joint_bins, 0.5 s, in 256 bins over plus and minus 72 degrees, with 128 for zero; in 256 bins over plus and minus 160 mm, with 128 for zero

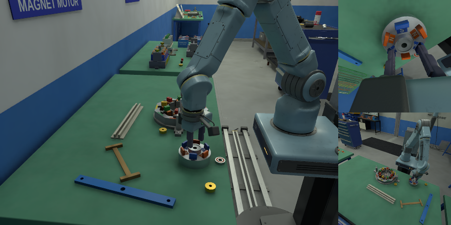R joints -28 33 5 115 -15 37 65, 449 241 74, 0 0 -100, -60 -80 0, 46. Torso joints 543. Base. Camera 450 920 498, 9 -90 -43, -99 -10 1

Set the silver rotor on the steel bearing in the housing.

128 130 128 128 128 126 129 161 128 128 128 128
